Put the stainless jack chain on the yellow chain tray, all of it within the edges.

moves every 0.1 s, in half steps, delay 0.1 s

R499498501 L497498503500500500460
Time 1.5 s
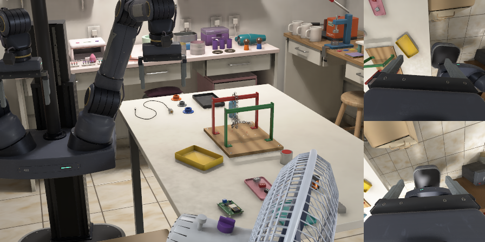C521 R387616594500600500401500489110e332570649 L483613621500600500401500489110e454567693

L502500510499498499460
L509504522494496497460
L522510544490494496500
L532516565484490494460
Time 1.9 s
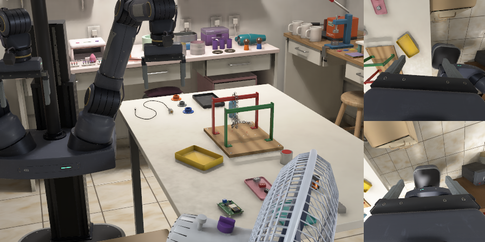C521 R387616594500600500401500489110e333570649 L485614623501600498401501487091e453567695

L540520580481488494462
L545522590480486492500
L546522591478486491500
L548522593478484491500
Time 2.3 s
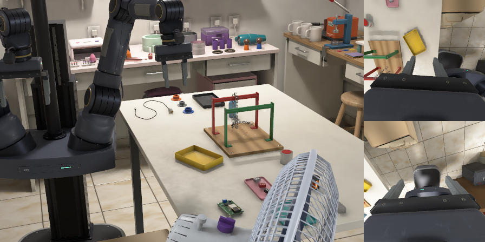C521 R387616594500600500401500489110e333570649 L493619640507599485402503478046e447566711

L548522593478484491500
L549522591478484491500
L549522591478486491500
L548522593478486491500
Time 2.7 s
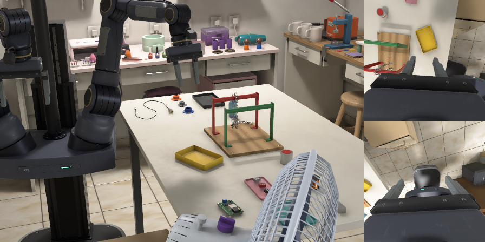C521 R387616594500600500401500489110e333570649 L504624659515594470406505467046e437569726

L548522596478484491500
L549522594477484490500
L549522594480484490500
L549522594478484491500
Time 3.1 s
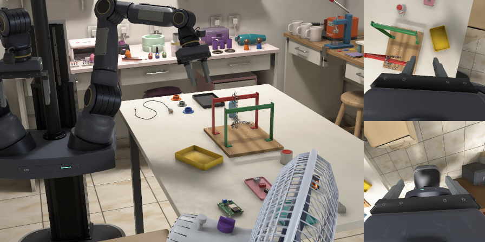C521 R387616594500600500401500489110e333570649 L514629678525587458410504456046e430573736

L548520593478484491500
L551522596478484491500
L552528588480486490500
L554536577481486491500
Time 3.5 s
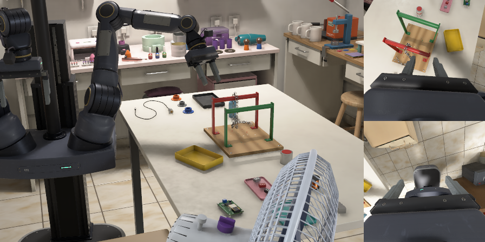C521 R387616594500600500401500489110e333570649 L525634697535578448416502446046e429579747

R497500500 L552550553484488494500
L546560521490492496500
R497500500 L534556496496496496500
L521542486
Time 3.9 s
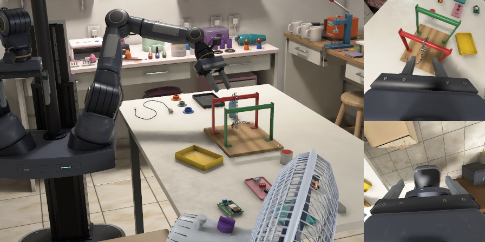C521 R387616594500600500401500489110e333570649 L535645706541571443419499441046e434588756

L508522488
L501508493
hold
hold
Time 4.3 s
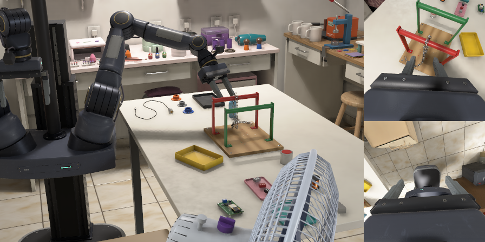C521 R387616594500600500401500489110e332570649 L537650704542570443420500440046e439590757

hold
hold
hold
L496496502
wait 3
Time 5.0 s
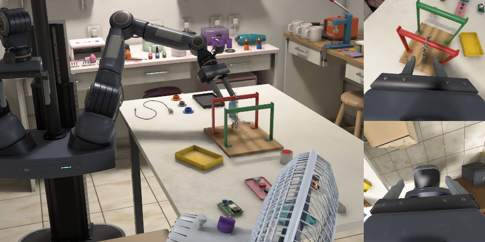C521 R387616594500600500401500489110e333570649 L537649704542571443420500440046e438590757

L505508491500498500500
L511518483
L515526475
L517528475
L519530474
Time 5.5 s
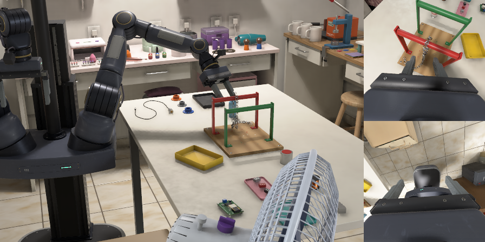C521 R387616594500600500401500489110e333570649 L539653701543571444420500440046e442590756

L519530474500500500460
L516526477500500500460
L513520482500500500460
L507510490
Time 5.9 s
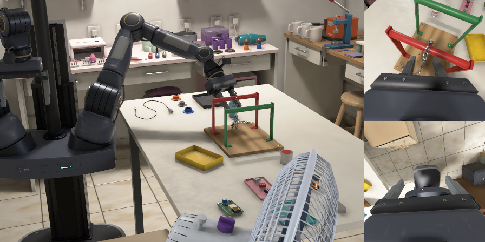C521 R387616594500600500401500489110e332570649 L544659695542571443420500440046e449592755

hold
L497498500500500500467
hold
hold
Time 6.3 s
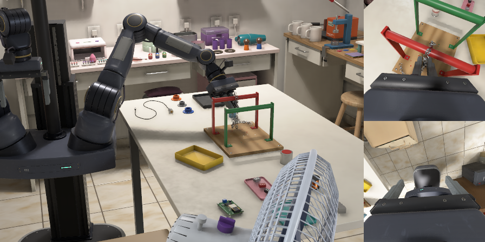C521 R387616594500600500401500489110e332570649 L545661694542571444420500440010e451592754

hold
hold
hold
hold
hold
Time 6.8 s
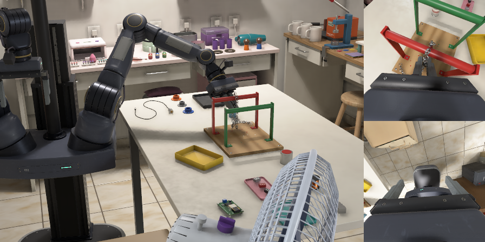C521 R387616594500600500401500489110e332570649 L545661694542571443420500440010e451592754

L497496503
L496494504
L493486510
L489480515
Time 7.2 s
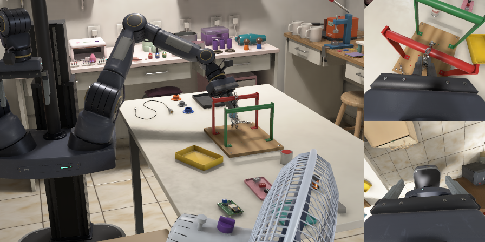C521 R387616594500600500401500489110e332570649 L544660694542571443420500440010e451592754

L485470519
L484460518
L487446518
L488436513
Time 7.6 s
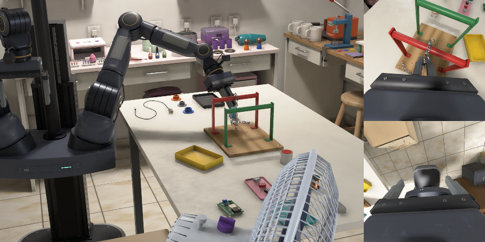C521 R387616594500600500401500489110e332570649 L542655698542571444420500440010e446591755

L495428506
L499422499
L505416491
L508412486
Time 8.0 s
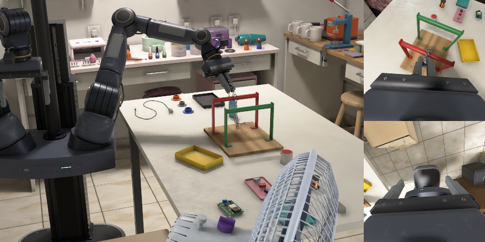C521 R387616594500600500401500489110e333570649 L541641699542571444420500440010e441586752

L512406481
L512402481
L509400484
L506396484
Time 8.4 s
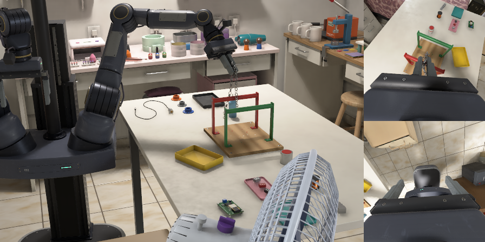C521 R387616594500600500401500489110e333570649 L543622696542571444420500440010e442581746

L498400482501500499500
L490408475503500500500
L480420465503500503500
L473432453503500503500
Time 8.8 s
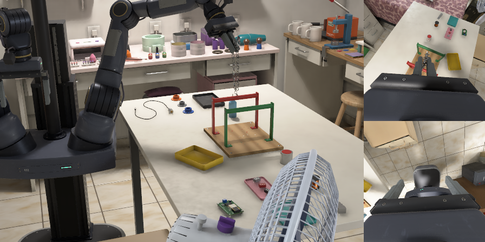C521 R387616594500600500401500489110e332570649 L544604692543571444420501440010e443576738

L462452441504500504500
L456468430506500505500
L448482417507500507500
L444494408509500505500
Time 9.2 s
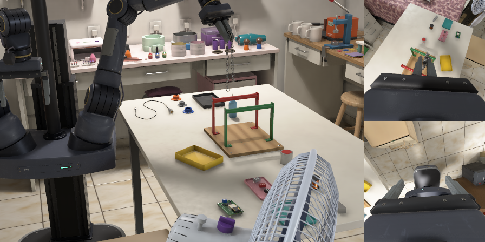C521 R387616594500600500401500489110e333570649 L537591680540575447421500439010e441572731

L441506408510500507500
L441516408509500508500
L447528416509502508500
L449538423509502508500
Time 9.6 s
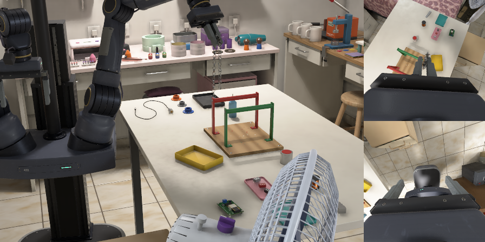C521 R387616594500600500401500489110e333570649 L526592660537580453421500439010e439569726

L453552430509500508500
L458564439510500507500
L462576449512500508500
L469580460509500508500
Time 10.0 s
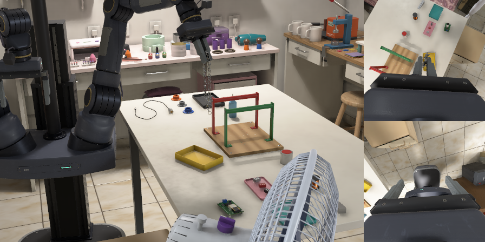C521 R387616594500600500401500489110e333570649 L517603645532585459421500439010e441568721

L475578469509500508500
L479568475507500507500
L484552482504500504500
L487540488503500503500
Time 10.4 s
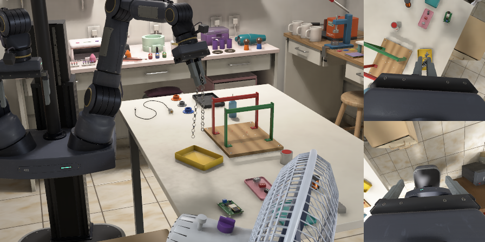C521 R387616594500600500401500489110e333570649 L511619637527590465421500439010e443567717

L490524493
L493514496501500501500
hold
hold
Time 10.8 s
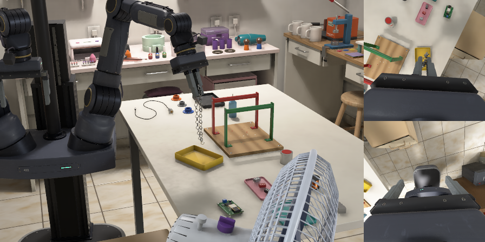C521 R387616594500600500401500489110e333570649 L510626635526591466421500439010e444566715

hold
hold
hold
hold
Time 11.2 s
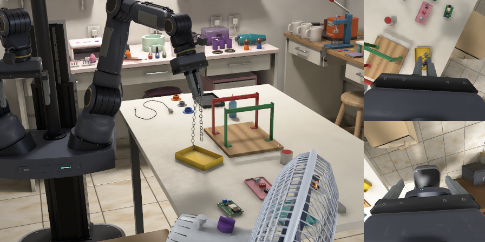C521 R387616594500600500401500489110e333570649 L510626635526591466421500439010e444566715

hold
hold
hold
hold
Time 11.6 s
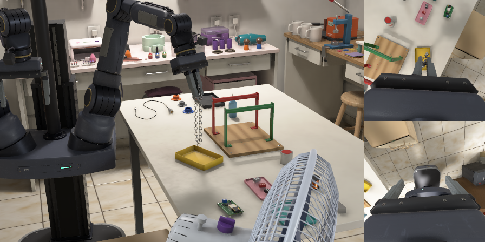C521 R387616594500600500401500489110e333570649 L510626635526591466421500439010e444566715

hold
hold
hold
hold
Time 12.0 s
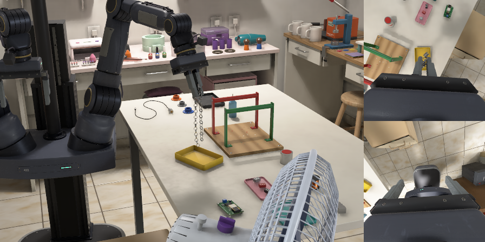C521 R387616594500600500401500489110e333570649 L510626635526591466421500439010e444566715

L499510504
L499524504
L497544503
L497556503
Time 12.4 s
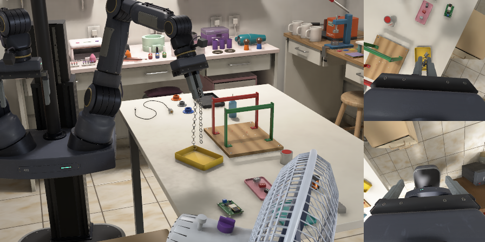C521 R387616594500600500401500489110e333570649 L510628635526591466421500439010e444566715

L497566503
L497566503500502500500
L497566503
L497566503
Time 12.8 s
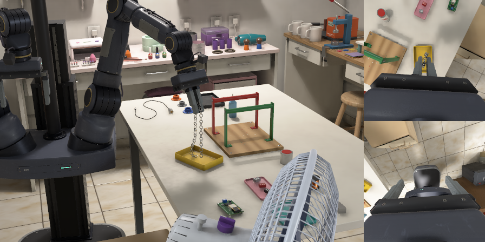C521 R387616594500600500401500489110e333570649 L510642636525591466420500440010e445566712

L497568503
L497568503
L497566503
L497566503
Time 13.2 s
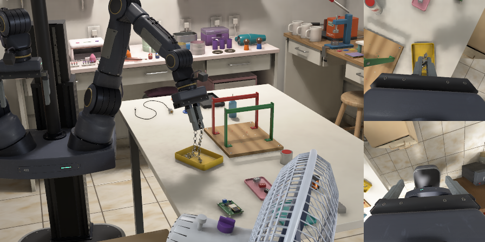C521 R387616594500600500401500489110e333570649 L510656636525591466420500440010e448566707

L497564503
L497562503501500499500
L497546503
L497530503
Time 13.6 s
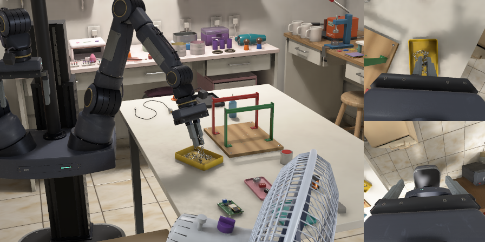C521 R387616594500600500401500489110e332570649 L510670636525591467420500440010e452567699

L499514504
hold
L499498501
hold
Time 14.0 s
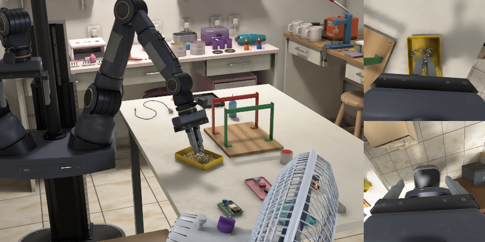C521 R387616594500600500401500489110e332570649 L510674636526591467420501440010e454567696

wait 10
L499498501500500500535
hold
hold
hold
hold
hold
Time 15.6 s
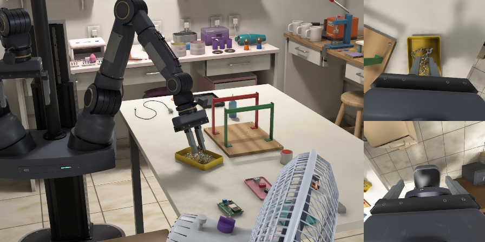C521 R387616594500600500401500489110e332570649 L510674636526591467420501440028e454567696

hold
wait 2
L496488502
L496476504
L495454506
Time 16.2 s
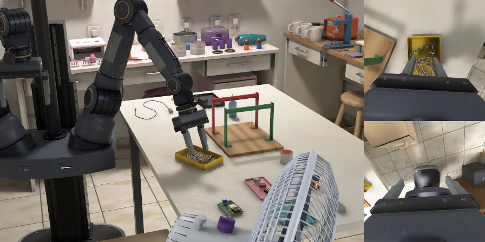C521 R387616594500600500401500489110e332570649 L509674636525591467420501440045e454567696

L493438507
L492420509
L491416510
L492416512
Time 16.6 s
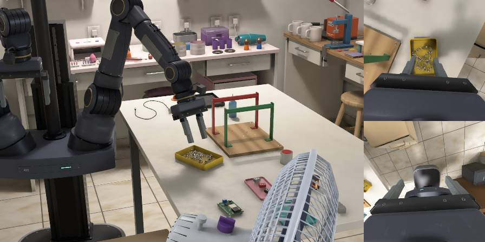C521 R387616594500600500401500489110e332570649 L508662637526591467420501440045e449566705

L492424509
L493438507
L495458506
L496476504
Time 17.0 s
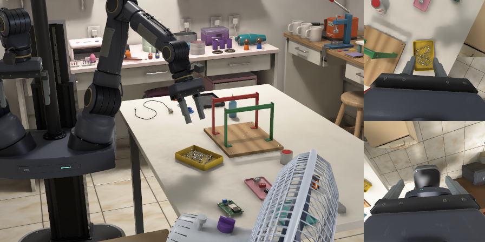C521 R387616594500600500401500489110e333570649 L507647639526591467420501440045e444566714

hold
hold
hold
hold
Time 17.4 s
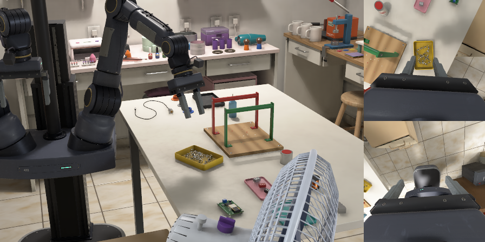C521 R387616594500600500401500489110e333570649 L507644639526591467420501440045e443566715

hold
hold
hold
hold
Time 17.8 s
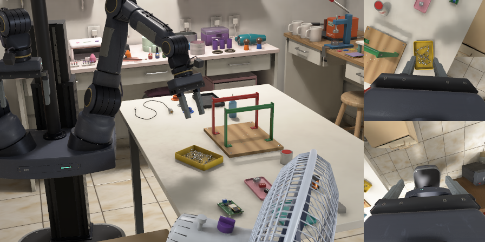C521 R387616594500600500401500489110e333570649 L507644639526591467420501440045e443566715

hold
hold
hold
hold
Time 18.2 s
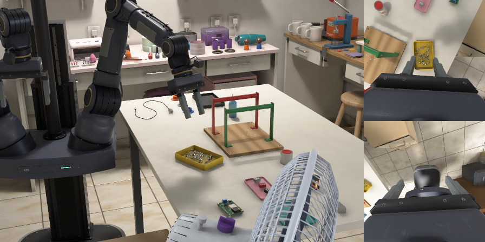C521 R387616594500600500401500489110e333570649 L507644639526591467420501440045e443566715

done
